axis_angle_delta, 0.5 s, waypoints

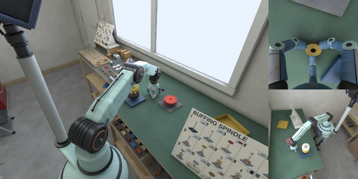R 654 128 3, 0 0 -100, -87 49 0, 30, tips 0 -23 131, 21 11 131, -20 10 132. Base. Camera -147 -400 824, 58 54 -61, 64 -76 -6

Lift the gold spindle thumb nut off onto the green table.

position: 0.0 0.0 -0.1; rotation: 0.00 -0.07 -1.00 1.8; gripper: 3.5; thumb: 0.0 -0.3 0.0; index: 0.2 0.2 0.0; middle: -0.3 0.1 0.0
base: 0.0 0.0 0.0
